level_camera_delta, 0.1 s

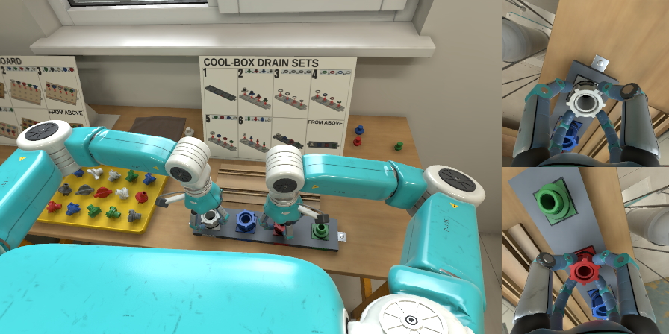R 32 589 293, 0 100 0, -97 0 -23, 38, tips 0 -24 122, 23 0 121, 0 27 123, -25 0 122. L -149 586 321, -1 100 -1, -88 0 48, 54, tips 0 33 123, 34 0 123, 0 -34 123, -34 0 123. Base. Camera 630, -6 78 63, 100 8 0

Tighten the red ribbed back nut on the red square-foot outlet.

R500501501500500500504t500497500i503500500m500503500r497500500 L500501501500517500496t500497500i495500498m500505498r505500498 B500500500
